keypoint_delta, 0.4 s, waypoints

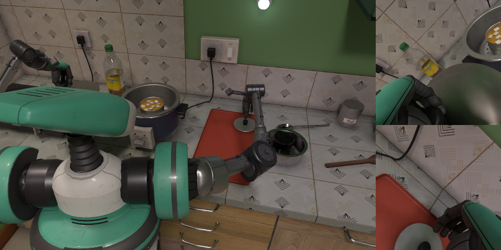R 250 802 1062, 0 100 1, 15 -1 99, 34, tips 15 22 124, 21 71 125, 4 71 125, -13 73 122, -27 75 109. L -490 578 958, -3 100 2, -39 1 -92, 15, tips 15 -28 124, 21 -58 124, 4 -59 125, -12 -56 121, -27 -57 110. Base. Camera 879, -1 63 78, 100 2 0

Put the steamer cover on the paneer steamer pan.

R500503500500500495501499504t499498501i500502501m500502501r500500500l500500500 L500499500505500514493500485t496487496i500500500m501512494r500506497l500499500 B500500500
